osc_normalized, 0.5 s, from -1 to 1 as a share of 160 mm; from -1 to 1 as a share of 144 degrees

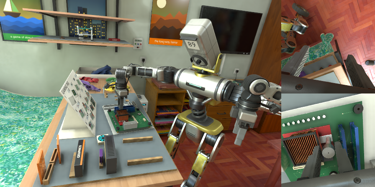R 386 -320 107, 0 0 -100, -33 -94 0, 26. L 290 300 208, 0 0 -100, 92 38 0, 71. Base. Camera 937 411 558, -65 -66 -36, -73 68 8

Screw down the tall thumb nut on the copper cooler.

[-0.001, 0.002, -0.002, 0.000, -0.001, 0.226, 0.53, 0.000, 0.000, 0.000, 0.000, 0.000, 0.000, -0.28, 0.000, 0.000, 0.000]
